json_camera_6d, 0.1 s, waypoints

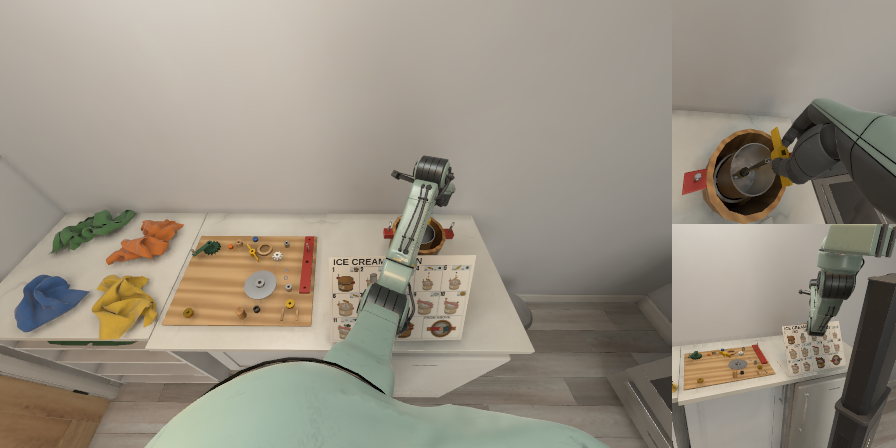R 303 -46 853, 4 68 73, 65 -57 50, 8, tips 20 38 148, 21 76 150, 9 54 76, -13 52 68. Base. Head -25 49. Camera 872, 0 -66 -75
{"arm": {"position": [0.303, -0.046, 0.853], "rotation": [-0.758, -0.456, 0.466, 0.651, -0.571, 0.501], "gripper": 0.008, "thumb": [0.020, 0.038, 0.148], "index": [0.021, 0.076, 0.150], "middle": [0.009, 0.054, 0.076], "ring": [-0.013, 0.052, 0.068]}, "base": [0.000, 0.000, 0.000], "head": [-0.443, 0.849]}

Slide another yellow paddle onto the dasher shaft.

{"arm": {"position": [0.303, -0.026, 0.876], "rotation": [-0.778, -0.439, 0.449, 0.626, -0.605, 0.492], "gripper": 0.000, "thumb": [0.021, 0.046, 0.146], "index": [0.022, 0.067, 0.147], "middle": [0.009, 0.053, 0.076], "ring": [-0.013, 0.051, 0.068]}, "base": [0.001, 0.000, 0.001], "head": [-0.427, 0.849]}
